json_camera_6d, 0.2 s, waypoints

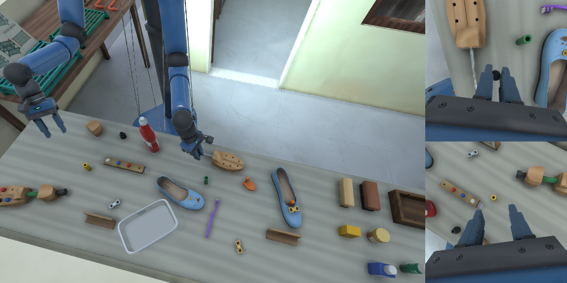R -602 -38 855, 18 83 53, -89 36 -27, 45. L -61 59 969, 21 61 76, -53 73 -43, 17. Base. Camera 980, 5 -51 -86
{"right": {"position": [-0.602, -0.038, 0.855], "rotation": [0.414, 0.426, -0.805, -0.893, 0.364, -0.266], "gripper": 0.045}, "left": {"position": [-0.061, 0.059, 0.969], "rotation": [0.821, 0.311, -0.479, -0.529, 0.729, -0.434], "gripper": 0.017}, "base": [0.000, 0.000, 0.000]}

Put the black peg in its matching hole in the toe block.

{"right": {"position": [-0.603, -0.038, 0.855], "rotation": [0.414, 0.426, -0.805, -0.893, 0.363, -0.266], "gripper": 0.045}, "left": {"position": [-0.011, 0.055, 0.977], "rotation": [0.798, 0.334, -0.503, -0.565, 0.704, -0.430], "gripper": 0.000}, "base": [0.000, 0.000, 0.000]}
